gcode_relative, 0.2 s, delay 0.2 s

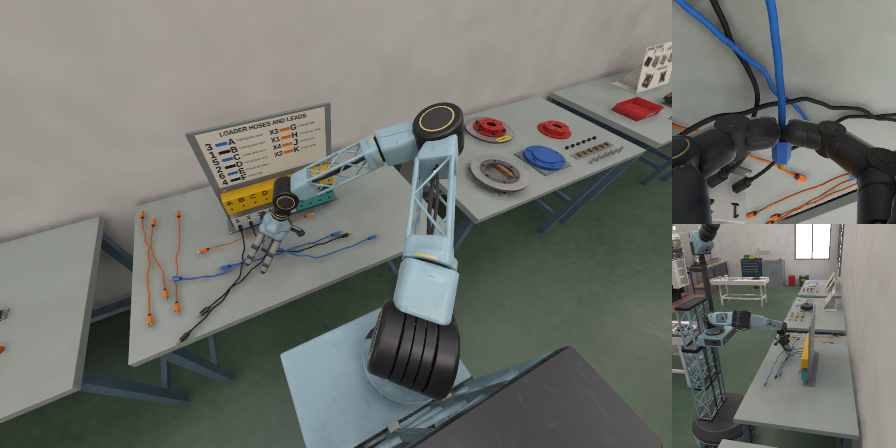R 616 175 88, 8 34 -94, -73 66 18, 2, tips 0 -15 158, 30 112 167, 0 10 161, -30 112 167. Base. Camera 9 172 915, 57 -25 -78, -41 -91 0

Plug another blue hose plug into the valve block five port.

G91 G1 X21.1 Y-20.6 Z-0.4 A1.6 B1.5 C-13.0 S0.0
M100 (index) 0.0 1.1 -0.4
M100 (ring) 0.0 1.9 -1.1
